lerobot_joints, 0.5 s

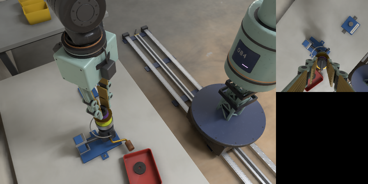R joints -4 40 94 0 46 -119, 849 63 1021, 0 0 -100, -84 -54 0, 31. Torso joints 158. Camera 924 438 1582, -28 -53 -80, -88 47 0
{"j1.pos": -4.4, "j2.pos": 40.0, "j3.pos": 94.1, "j4.pos": 0.1, "j5.pos": 45.8, "j6.pos": -118.7, "grip.pos": 18, "t1.pos": 157.7}

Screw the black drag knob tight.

{"j1.pos": -4.4, "j2.pos": 40.0, "j3.pos": 94.2, "j4.pos": 0.1, "j5.pos": 45.7, "j6.pos": -110.9, "grip.pos": 0, "t1.pos": 157.7}
